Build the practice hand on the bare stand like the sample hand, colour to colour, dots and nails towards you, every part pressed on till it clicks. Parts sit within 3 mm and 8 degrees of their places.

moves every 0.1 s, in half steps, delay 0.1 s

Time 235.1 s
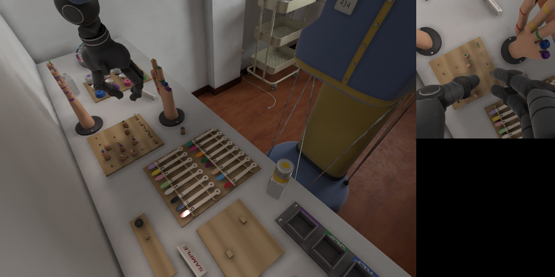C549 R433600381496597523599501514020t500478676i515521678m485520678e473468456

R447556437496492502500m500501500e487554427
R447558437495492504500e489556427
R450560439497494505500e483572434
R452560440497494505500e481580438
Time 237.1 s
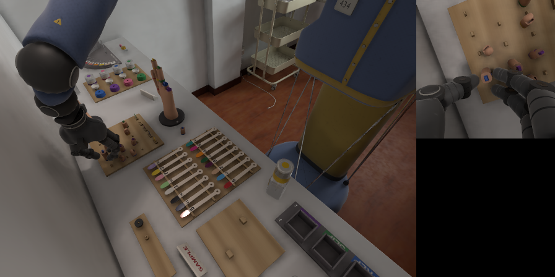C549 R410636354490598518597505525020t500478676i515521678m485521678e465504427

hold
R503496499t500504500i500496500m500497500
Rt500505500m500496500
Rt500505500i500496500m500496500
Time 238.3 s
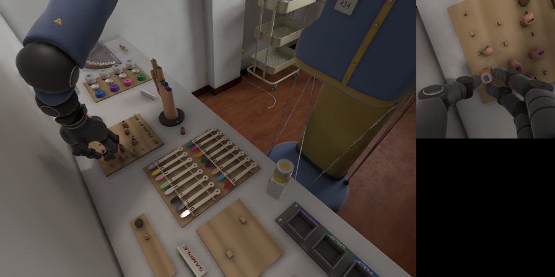C549 R410636354490598518597506525010t500482677i515519678m485510678e465504427

Ri500496499m500498499
hold
Ri500496499
hold
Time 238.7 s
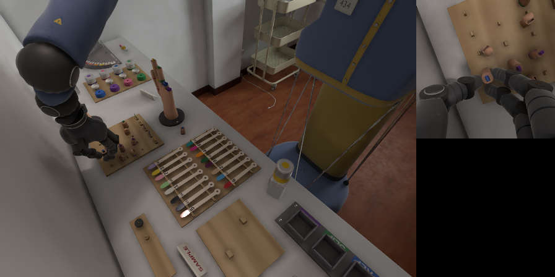C549 R410636354490598518597506525006t500485676i515518678m485508677e465504427

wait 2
R503492499
R503488499
R503484499
R503486499
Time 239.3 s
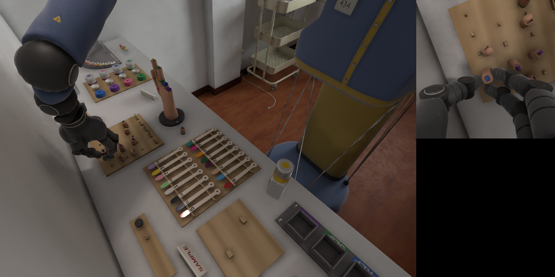C549 R410635354490598518597506525006t500485676i515518678m485508677e465504427

R502490501
hold
hold
hold
R503486499t500510496i500490496m500494497
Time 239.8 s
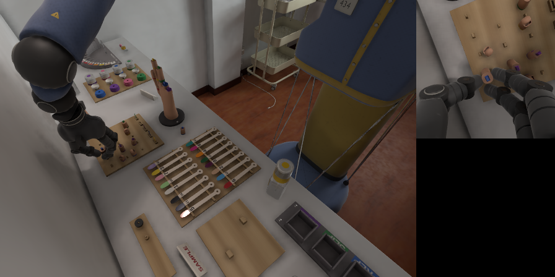C549 R410634354490598518597506525006t500485676i515518678m485508677e465503428

R504472500t500521490i500481492m500485492
R512452507503502499500t500530483i500472487m500478488
R520438517503504499500t500528484m500483491
R532428528501504498500t500527485i500470486
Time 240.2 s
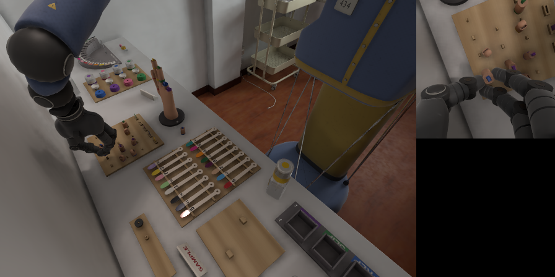C549 R411628355490598519597505524000t500489674i515518678m485499673e466499429

R546426540502506497500
R554428547504506498500
R559434550504506498500e507452548
R563440555505506496500
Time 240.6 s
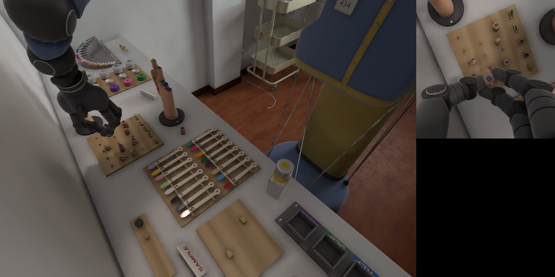C549 R419613363492598520598504521000t500489674i515518678m485498673e466488440

R565444556503506495500e515446550
R565448559503506495500e521440547
R568450562505508496500e519450550
R571456562505508496500e511468557
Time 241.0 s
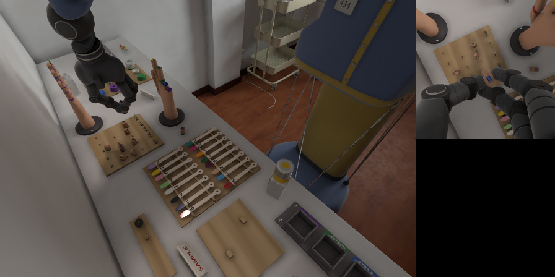C549 R433601375494598521599502516000t500489674i515518678m485498673e470475453

R570460563505506496500e520458553
R570466563503506495500e527448548
R572472563503508495500e521462551
R568484558505508496500
